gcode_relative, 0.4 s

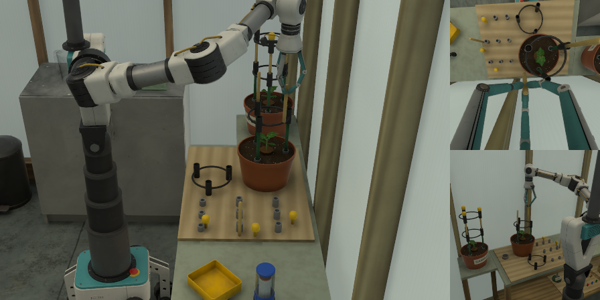R 657 -118 1222, 0 0 -100, 64 77 0, 6, tips 0 -9 198, 8 5 198, -9 5 198. Base. Camera 254 -1845 2074, 10 85 -52, 99 -11 0

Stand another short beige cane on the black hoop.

G91 G1 X20.7 Y50.2 Z12.4 A0.0 B0.0 C-0.2 S10.4
